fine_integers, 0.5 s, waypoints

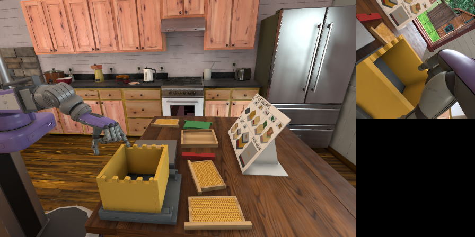R 630 -369 191, 15 -26 -95, 98 -8 18, 64, tips 15 -8 122, 16 103 119, 6 38 90, -9 33 84, -19 33 77. Base. Camera 805 -903 494, 8 93 -37, 99 -10 -3
63014,-36923,19090,21132,19005,-850,6362,1500,-833,12250,1577,10259,11884,598,3798,9007,-909,3334,8425,-1941,3319,7692,0,0,0

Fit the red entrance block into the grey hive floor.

62805,-36876,19222,21131,19007,-850,6464,1491,-959,12219,1573,10296,11906,588,3592,8716,-883,3093,7763,-1810,3207,7057,1722,-323,0
